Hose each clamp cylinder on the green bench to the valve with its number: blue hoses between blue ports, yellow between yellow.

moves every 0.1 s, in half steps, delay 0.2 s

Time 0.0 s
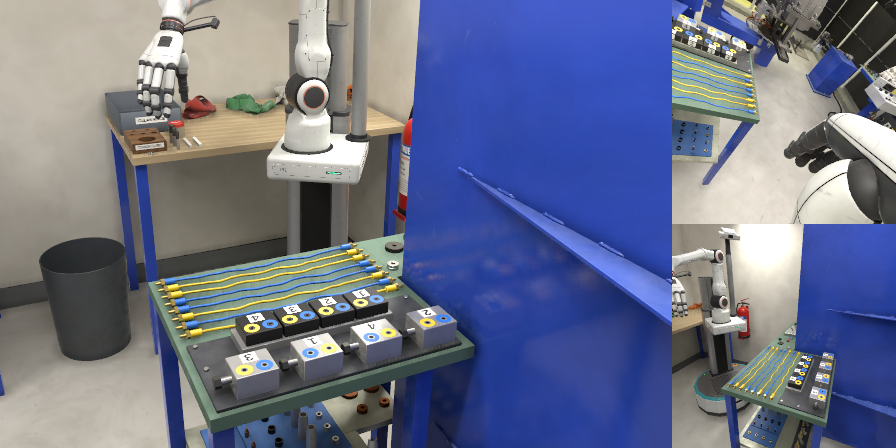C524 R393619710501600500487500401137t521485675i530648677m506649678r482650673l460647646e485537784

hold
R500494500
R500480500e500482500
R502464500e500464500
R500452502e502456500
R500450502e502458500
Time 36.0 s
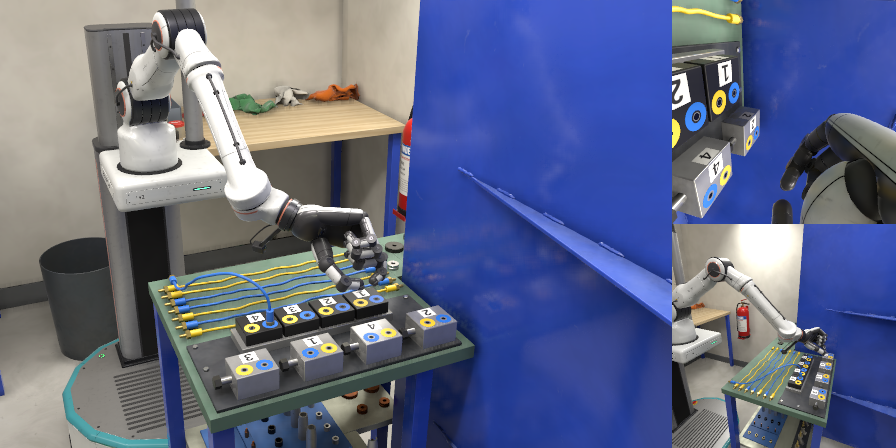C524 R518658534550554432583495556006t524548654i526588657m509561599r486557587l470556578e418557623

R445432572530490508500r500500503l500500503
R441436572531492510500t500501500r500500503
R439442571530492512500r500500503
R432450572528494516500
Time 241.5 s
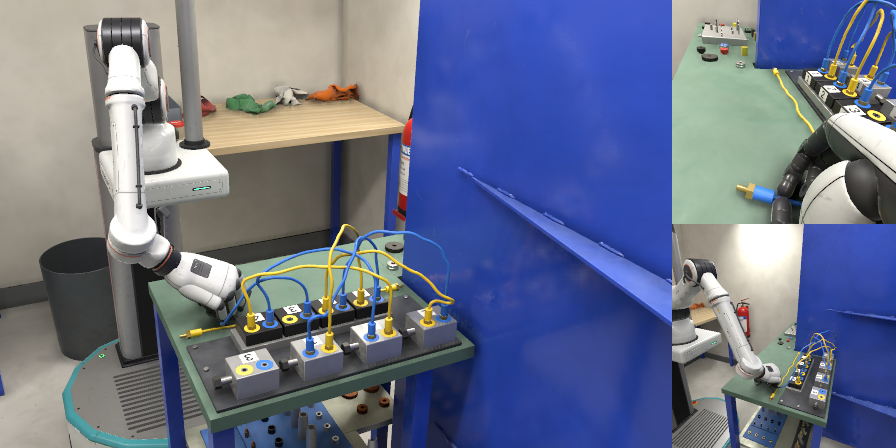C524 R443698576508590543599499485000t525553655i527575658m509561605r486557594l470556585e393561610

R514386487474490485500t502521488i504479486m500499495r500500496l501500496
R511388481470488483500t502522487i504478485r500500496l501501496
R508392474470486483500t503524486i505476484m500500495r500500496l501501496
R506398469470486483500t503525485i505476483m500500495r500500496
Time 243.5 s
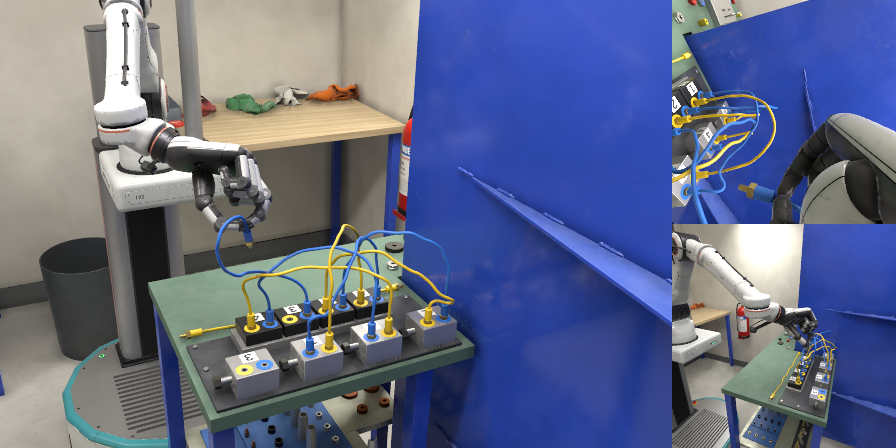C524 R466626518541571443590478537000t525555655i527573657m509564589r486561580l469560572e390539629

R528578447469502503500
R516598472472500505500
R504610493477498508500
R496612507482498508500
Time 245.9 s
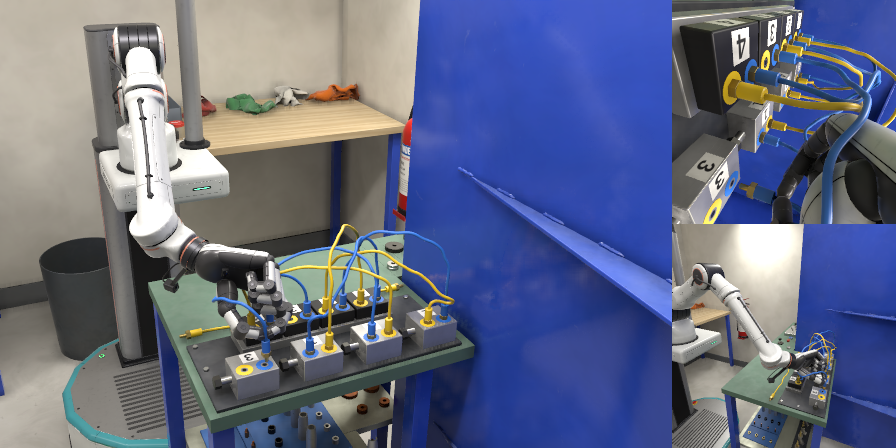C524 R475668501538547420590500543000t525554655i527573657m509564589r485562579l468560571e400564609

hold
hold
R497500501
R497504501
R497510501
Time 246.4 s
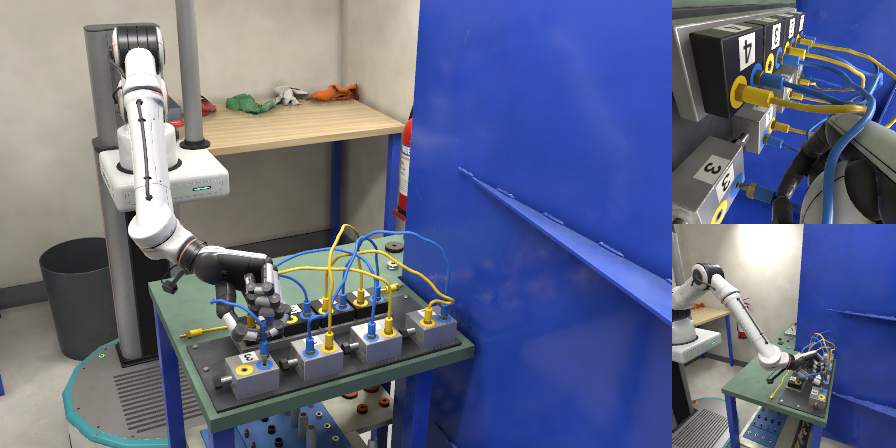C524 R474670502537547420590500543000t525554655i527573657m509564589r485562579l468560571e400564609

R499510502
R499510502
R499510502t501515492i503486491
R499512502t502517491i504484489l501500501
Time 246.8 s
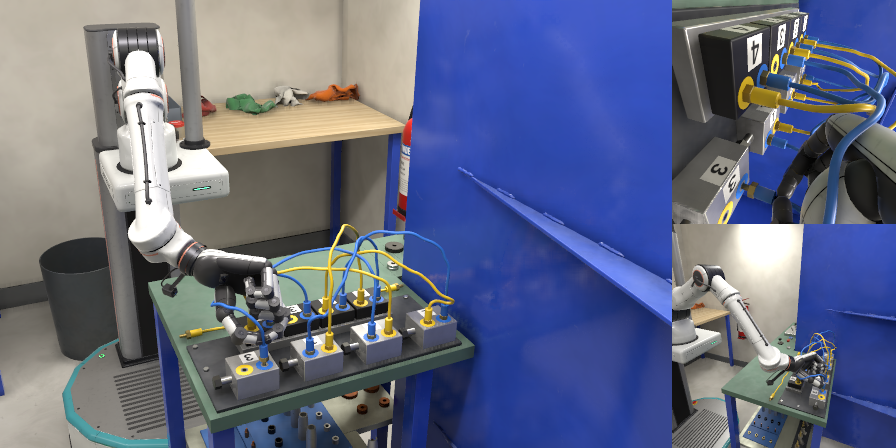C524 R473672502537547420590500543000t525554655i527573657m509564589r485562579l468560571e400565609

Rt502520489i504482487
Rt503522488i505480486
Rt503524486i505478484
Rt504526484i506476482
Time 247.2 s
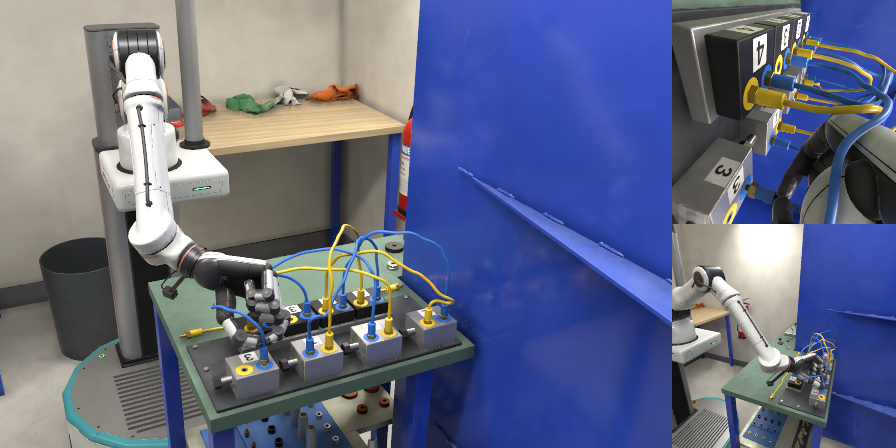C524 R473673501537547420590500543000t525554655i527573657m509564589r485562579l469560572e400566608

hold
R498506503
R500514504
R500520504
R500524504
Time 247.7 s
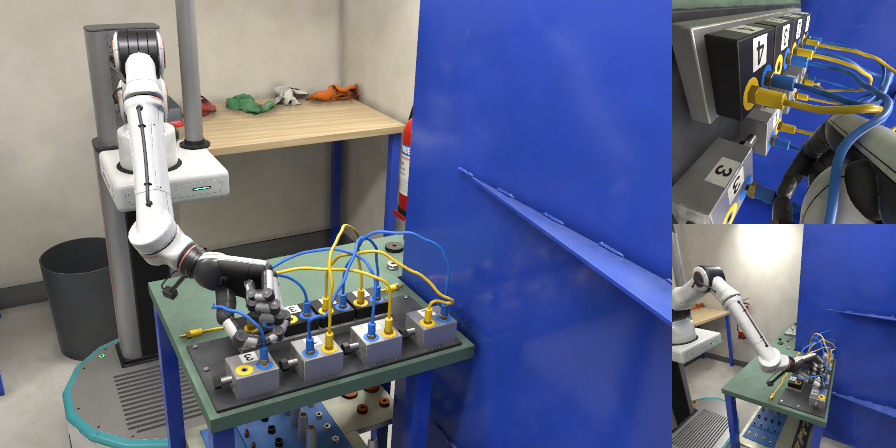C524 R473673501537547420590500543000t525555655i527573657m509564589r485562579l469560572e400566608

R498528503
R498530503
R498526503
hold
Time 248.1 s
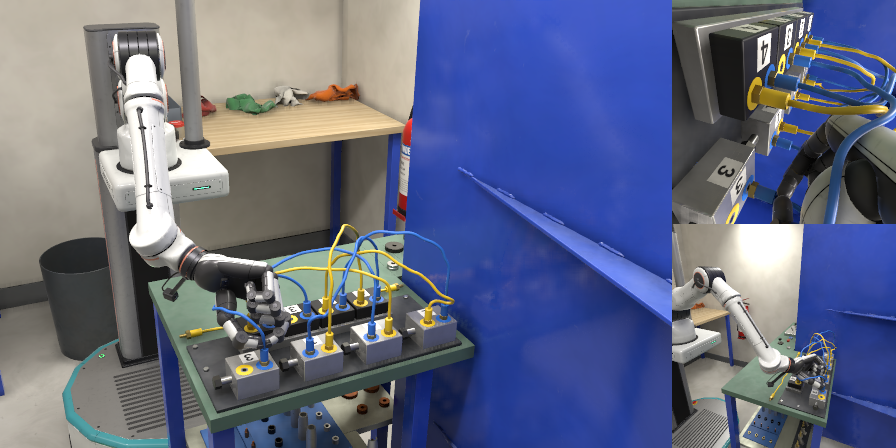C524 R474674501537547420590501543000t525555655i527573657m509564589r485562579l469560572e400567608

hold
R498514503
R498506503
R498498503
R498494503499500497500
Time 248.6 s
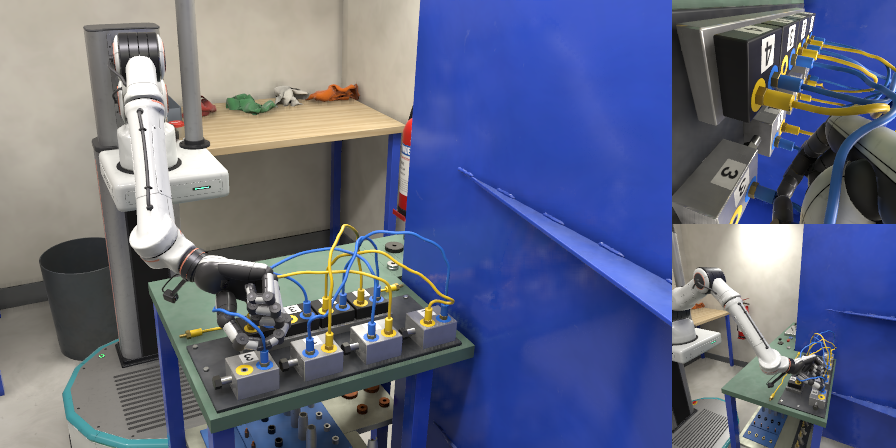C524 R474675501537547420590501543000t525555655i527573657m509564589r485562579l469560572e400568607

R498494503
hold
Rt503523488i505479486m500501499
Rt502519490i504483489m500501498r500501498l500501499
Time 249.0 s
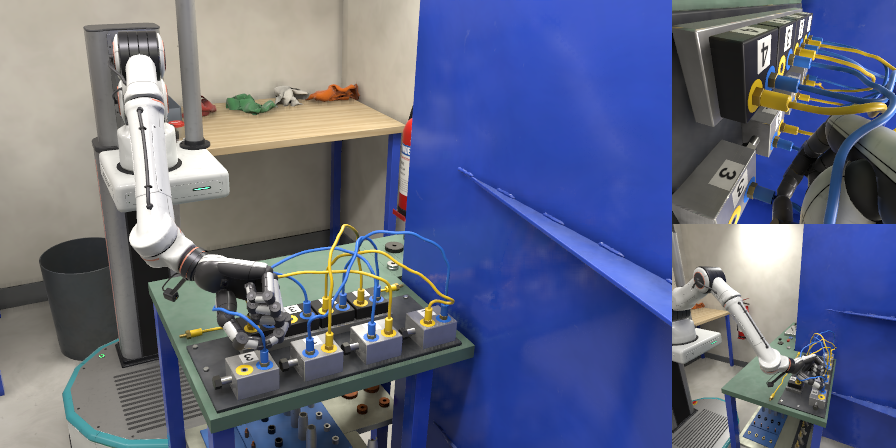C524 R474674502537548420591500543000t525555655i527573657m509564589r485562579l469560572e400567608

Rt501516491i503485490
R499498502t501510494i502492493m500499502r500499501l501499501
R499500502t500498497i500506497m500498509r500496508l502497507
Rt499489500i497516499m500499513r500496510l502496509
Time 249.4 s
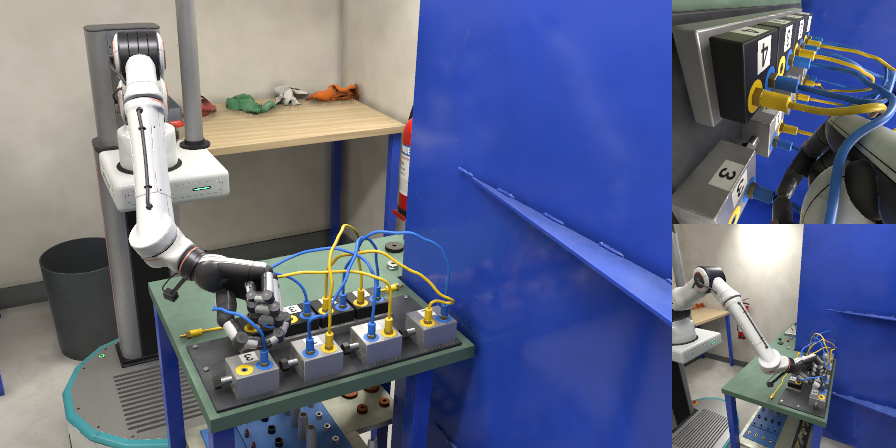C524 R474674502538547420590500543000t525554655i527573657m509565587r486562578l468561571e400567608

Rt499488500i497517500m500499509
R497498505t499489501l500499503
R495500509t500493500i500503500m499500503r500500503l500500502
R488494521t500495500m499499506r500500503l500500502
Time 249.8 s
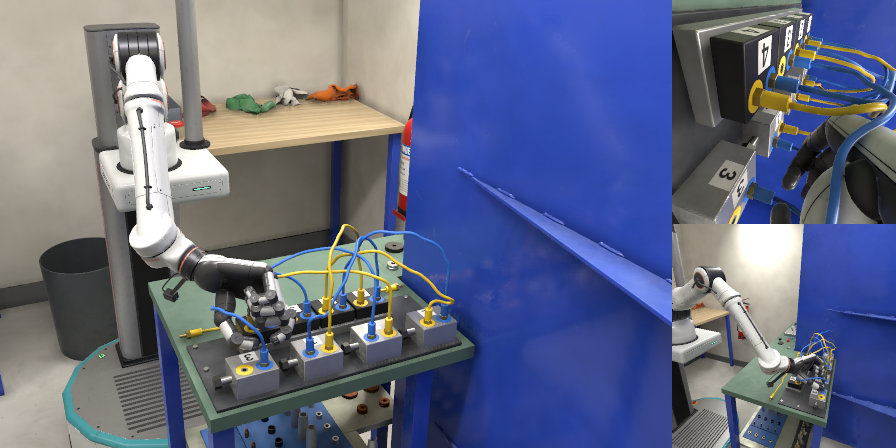C524 R474674502538547420590500543011t524544655i525590656m509563599r486558588l470556580e400567608

R483486534i500499500m500499505r500500503l501500502
R481474546t500499500m500500503r500500503l500500502
R482458552t500501500l500500502
R488438550t500502500r500499502l500500502
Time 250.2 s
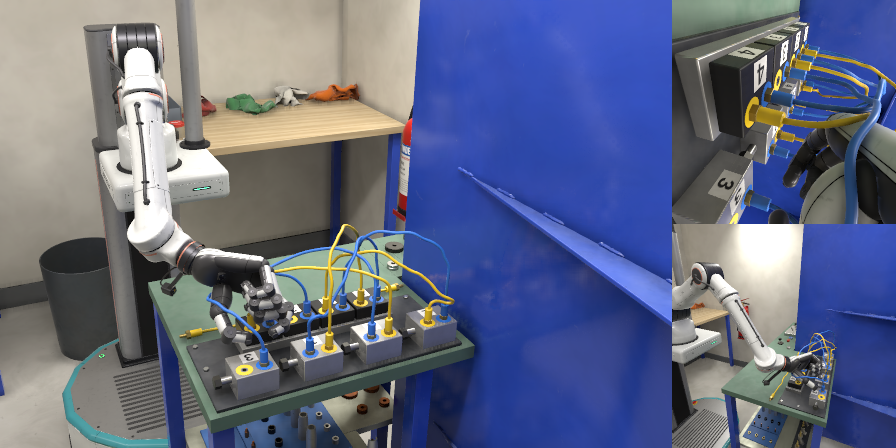C524 R471673507538547420590500543017t524539654i525591656m509561605r486558591l470556582e399563610

R492430543t499502500m500500501
R493450528
R492472514
Rt494498500i500499500
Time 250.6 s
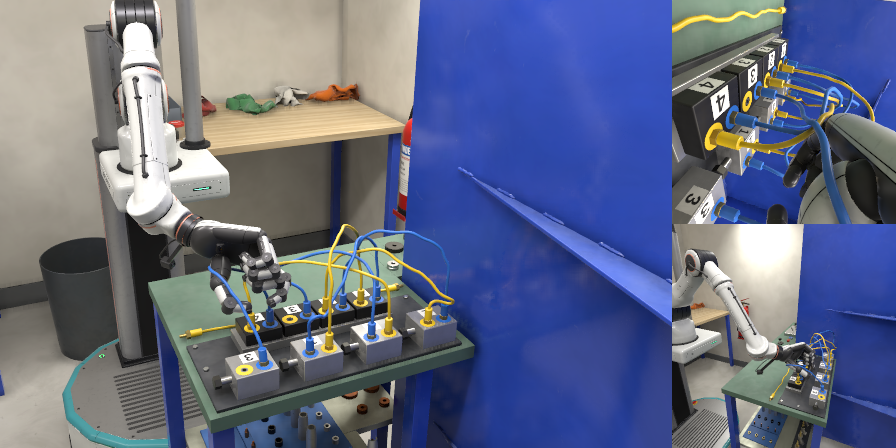C524 R470662516538547421590499543012t529543655i525591656m509561605r486557594l469556584e397552618

Rt493498500
Rt492498499
R494486506t491498499i500499500
R512492507t490497499
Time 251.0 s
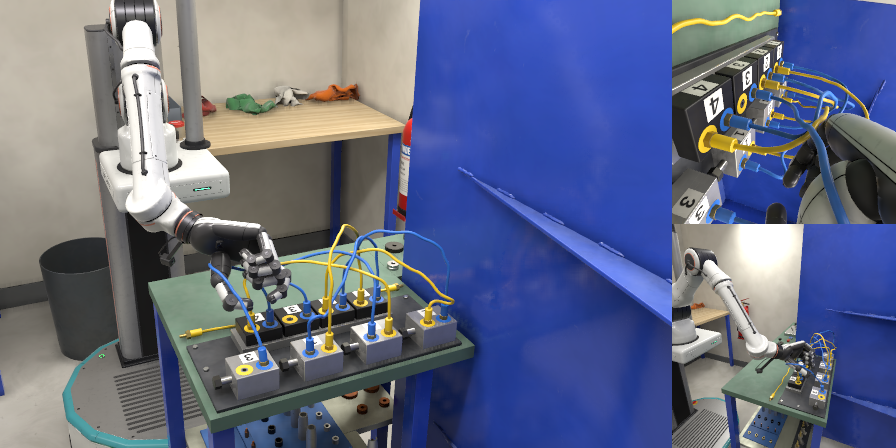C524 R470662517539547421590498544011t529544655i525591657m509561605r486557594l469556584e397551618

R533498511
R547500518t492498499
R557500521t496499499
R559498522
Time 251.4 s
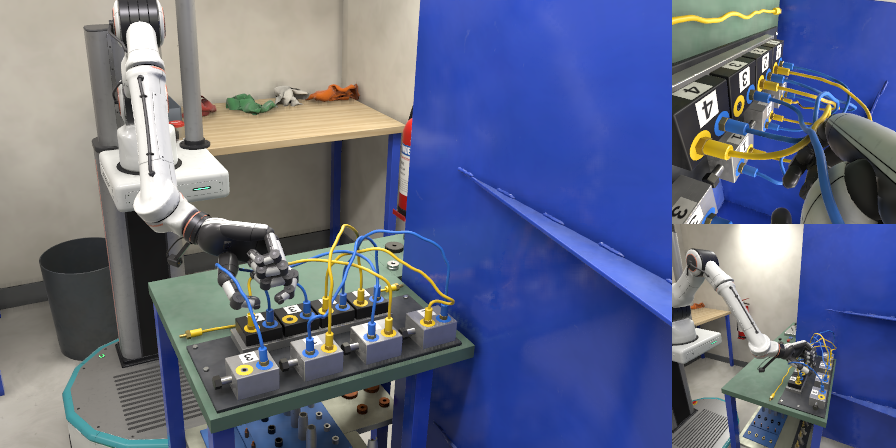C524 R475662518539547421590499543013t520542654i525590657m509561605r486557594l469556584e399552618

R552496522t505501501
R528494516t506501501
R508496507
Rt502501500
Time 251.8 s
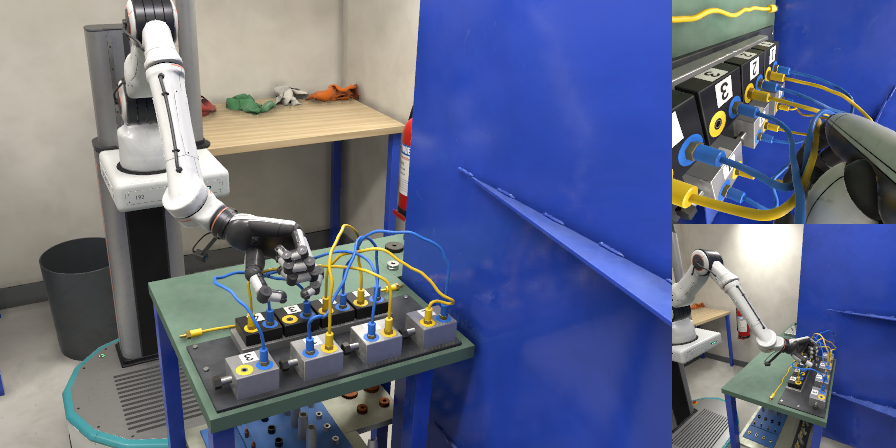C524 R486662522538547420590500543013t521542654i525590657m509561605r486557594l469556584e405551621

hold
R499490502
R497454501
R496414500
